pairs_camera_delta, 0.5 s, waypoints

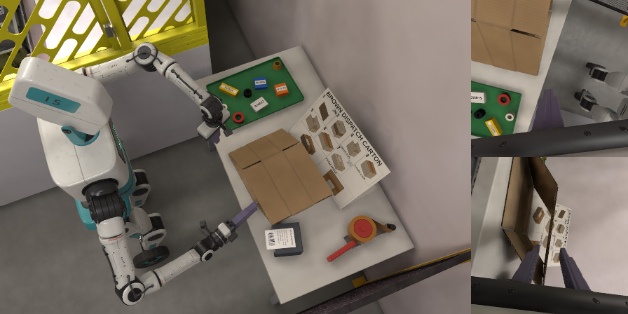R 72 200 1587, 75 -61 25, -1 -39 -92, 43. L -77 -69 1587, 1 38 92, -66 70 -28, 0. Base. Camera 1664, -1 -38 -92

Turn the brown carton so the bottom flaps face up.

R: position x=+102 y=-85 z=+34 rotation rx=+0.0 ry=+0.1 rz=-0.1 | L: position x=+0 y=+0 z=+0 grip=+1 | base forward=+0 left=+0 turn_left=+0.0
